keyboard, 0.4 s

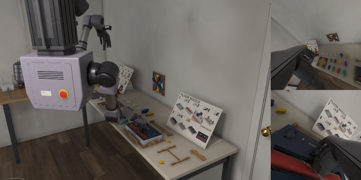R 34 918 1599, 10 99 3, 95 -10 31, 0, tips 15 41 107, 22 61 110, 5 45 63, -12 42 56, -28 40 51. L -216 299 1720, 0 100 0, -19 0 -98, 96, tips 15 12 123, 26 -105 124, 5 -106 125, -16 -106 122, -40 -102 103. Base. Camera 967, -1 35 94, 100 2 0

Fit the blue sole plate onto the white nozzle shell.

R> a1 r5 s1 z15 thumb 1 -12 1 index 0 -1 1 middle 0 -1 9 ring 0 -3 9 little 0 -2 8
